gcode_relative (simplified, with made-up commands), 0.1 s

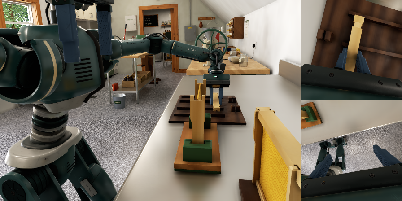R 299 -353 1206, -1 0 -100, -1 -100 0, 110. L 517 343 938, 0 -50 -87, -100 0 0, 24. Base. Camera 478 -732 1224, -22 94 -25, 98 21 -4

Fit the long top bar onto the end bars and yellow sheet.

T2 G91 G1 X3.0 Y-12.0 Z12.8 A0.0 B0.0 C0.0 S14.3
